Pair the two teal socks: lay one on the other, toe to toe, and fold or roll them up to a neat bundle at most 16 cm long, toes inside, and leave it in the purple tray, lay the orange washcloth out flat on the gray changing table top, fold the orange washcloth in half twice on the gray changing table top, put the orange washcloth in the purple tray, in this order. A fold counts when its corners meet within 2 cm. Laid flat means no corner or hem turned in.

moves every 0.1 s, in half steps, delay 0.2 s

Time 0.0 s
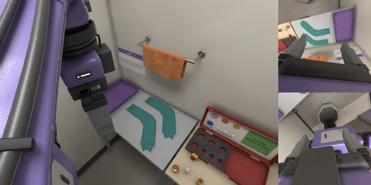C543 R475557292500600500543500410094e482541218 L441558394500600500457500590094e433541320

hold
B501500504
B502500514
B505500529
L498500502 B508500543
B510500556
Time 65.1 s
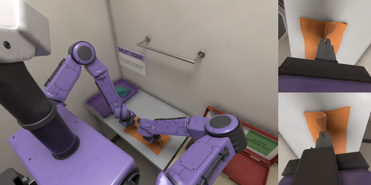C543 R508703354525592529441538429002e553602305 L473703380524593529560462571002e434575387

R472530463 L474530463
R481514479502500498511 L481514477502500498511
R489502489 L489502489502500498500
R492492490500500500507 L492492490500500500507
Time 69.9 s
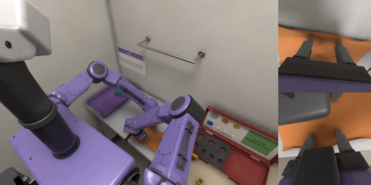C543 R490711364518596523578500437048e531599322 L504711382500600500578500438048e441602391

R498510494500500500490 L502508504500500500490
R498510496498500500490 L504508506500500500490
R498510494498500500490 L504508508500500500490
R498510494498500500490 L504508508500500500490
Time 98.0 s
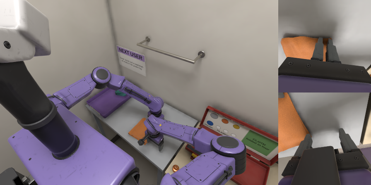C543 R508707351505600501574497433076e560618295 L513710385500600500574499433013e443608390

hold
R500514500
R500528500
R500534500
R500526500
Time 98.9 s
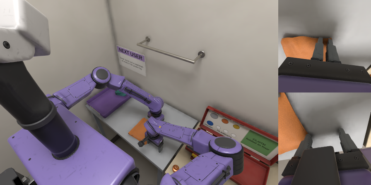C543 R508711351504600502574498433076e559620296 L513710385500600500574500433013e443607390

hold
hold
hold
hold
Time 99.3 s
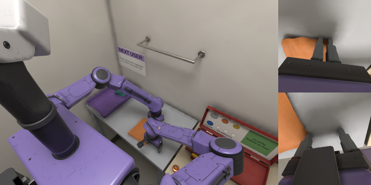C543 R507711350504600502574499433076e559620296 L513710385500600500574499433013e443608390

hold
R500494496 L500490502e494498502
R502482496e498492504 L500478500e492490506
R512478503 L500470500
R521480511 L500468500
R521488511
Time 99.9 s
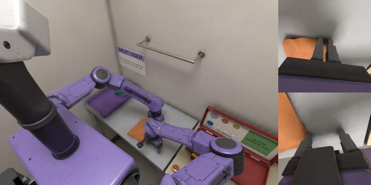C543 R507710349504600501574498433076e559619295 L513708385500600500574499433013e442606390

L500488500
hold
R502500502
hold
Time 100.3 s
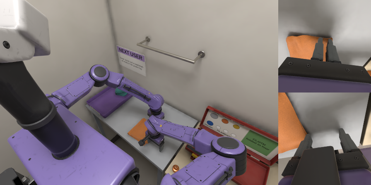C543 R509708351504600501574497433076e560618295 L513705385500600500574499433013e442605391

hold
R494506498500496500500
R490514497500492500500
R490516495
R494516496
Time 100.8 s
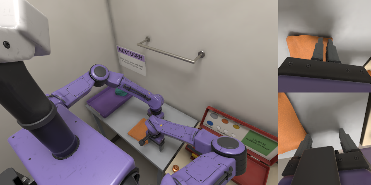C543 R509709351504600501575497434076e559619295 L513705385500600500574499433013e442605391

R498512498
R498512500
R496508498
R494504494
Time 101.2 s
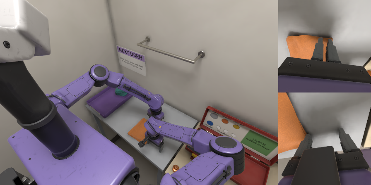C543 R508711350505600501577497436076e559620296 L512705385500600500574499433013e442605391

R492504490
R491504488
R489504489
R491504488
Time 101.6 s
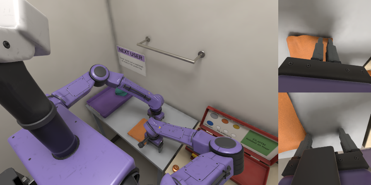C543 R507711349504600502577498436076e559620296 L512705385500600500574499433013e442605391

R494502492
R496502494
hold
hold
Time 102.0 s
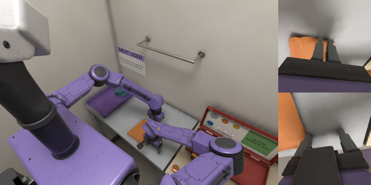C543 R506711348504600502576498436076e559620296 L512705385500600500574499433013e442605391

hold
L461494512500502500516
L421488520500506500533
L387486524500510500500e412454547
L374486512500510500517e408454543
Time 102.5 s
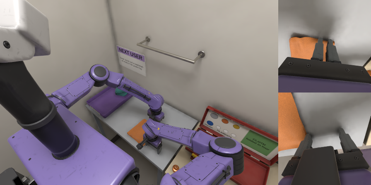C543 R506711348504600502576498436076e559620296 L510705386500600500574500432039e439602393

L377494488500508502500e414462534
L386502462500506502515
L395510437
L402514425500502502516
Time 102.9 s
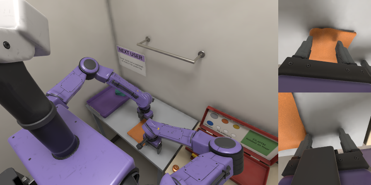C543 R506711348504600501577498436076e559620296 L492703387501600500570500429076e425596399

L406516417e476478503
L412516420e480486503
L435512439
hold
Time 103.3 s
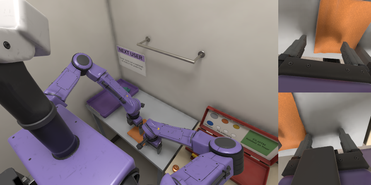C543 R506711348504600501577498436076e559620296 L475705374500600501569500428094e420592400

hold
hold
hold
hold
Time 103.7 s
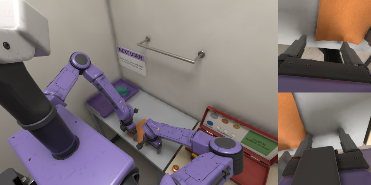C543 R506711348504600501577498436076e559620296 L470706370500600500569500428094e419591400

L504518500
L508534498
L508540498
L506532500
